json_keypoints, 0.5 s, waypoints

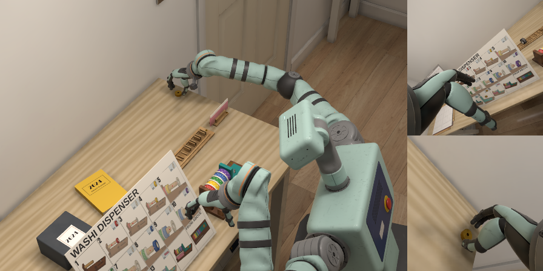R 777 -435 28, 13 -4 -99, 96 -25 14, 36, tips 13 15 104, 20 64 105, 5 64 105. L 404 299 317, 0 0 -100, -100 0 0, 81, tips 13 10 103, 18 -89 104, 3 -90 105. Base. Camera 92 1209 1533, 24 -67 -70, -95 -32 -1
{"right": {"points": [761.1, -430.3, 146.8, 750.5, -428.0, 24.1, 804.1, -441.7, 31.9], "thumb": [13.0, 15.3, 104.0], "index": [19.7, 63.5, 105.4], "middle": [5.4, 64.0, 104.9]}, "left": {"points": [404.5, 299.0, 436.8, 354.0, 298.7, 316.9, 454.6, 298.8, 316.7], "thumb": [12.7, 10.4, 103.3], "index": [17.8, -89.1, 104.3], "middle": [3.4, -89.6, 105.2]}, "base": [0.0, 0.0, 0.000]}

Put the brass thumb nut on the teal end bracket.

{"right": {"points": [761.4, -430.7, 133.1, 751.3, -428.3, 10.5, 804.0, -441.9, 18.2], "thumb": [12.9, 16.2, 104.9], "index": [19.7, 62.1, 105.4], "middle": [5.4, 63.1, 104.9]}, "left": {"points": [404.6, 299.0, 436.8, 354.1, 298.8, 316.9, 454.7, 298.9, 316.7]}, "base": [0.0, -0.1, 0.000]}
